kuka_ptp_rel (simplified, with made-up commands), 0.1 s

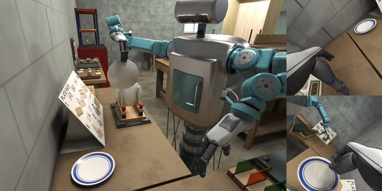R joints 103 67 -66 118 123 -64 -21, 404 -168 366, 8 25 -96, 25 93 26, 0, tips 16 43 122, 24 57 125, 6 56 124. L joints 40 100 -39 137 62 -53 53, 401 369 180, 0 0 -100, -100 0 0, 96, tips 15 12 123, 21 -106 124, 4 -106 125. Torso joints 288. Base. Camera 752 553 516, -50 -77 -39, -84 54 1

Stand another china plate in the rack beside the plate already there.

R: PTP_REL {A1 -0.24, A2 3.35, A3 1.92, A4 0.24, A5 3.54, A6 -0.90, A7 -1.88}
